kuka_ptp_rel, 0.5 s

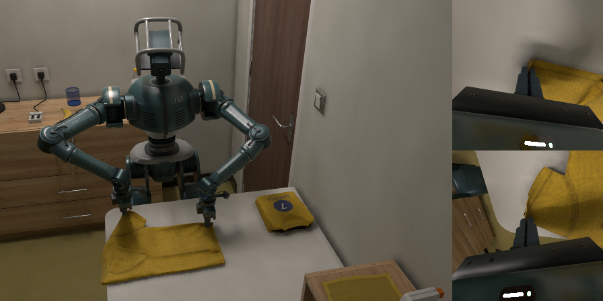R joints 90 49 -120 116 -89 69 -35, 320 -208 855, -26 0 -97, 95 16 -26, 2. L joints 80 30 -113 95 -97 66 -22, 413 128 805, -9 1 -100, 100 0 -9, 3. Torso joints 432. Base. Camera 1891 -203 2077, -83 22 -51, 24 97 3

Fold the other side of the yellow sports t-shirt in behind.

R: PTP_REL {A1 0.29, A2 -0.21, A3 -1.08, A4 -0.17, A5 2.28, A6 0.36, A7 -0.92}
R: GRIP(0.0)
L: PTP_REL {A1 0.55, A2 -0.06, A3 1.42, A4 -0.80, A5 6.00, A6 3.55, A7 -3.14}
L: GRIP(2.3)
